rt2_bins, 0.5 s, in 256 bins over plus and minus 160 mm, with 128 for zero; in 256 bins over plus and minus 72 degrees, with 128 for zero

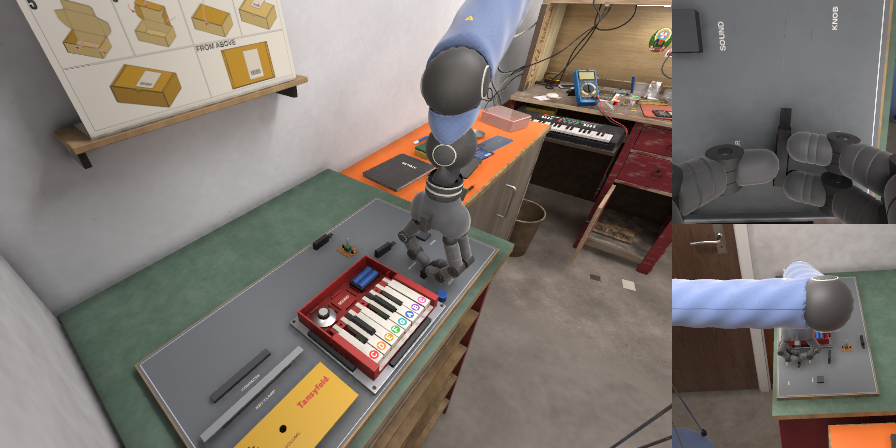R 607 -227 32, 0 0 -100, -86 51 0, 4, tips 0 -15 159, 15 11 160, -15 11 160. Camera 629 293 524, 25 -75 -60, -96 -29 -4

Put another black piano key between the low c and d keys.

0 132 134 143 128 128 135 255 128 129 127 128 126 128 128 126 128
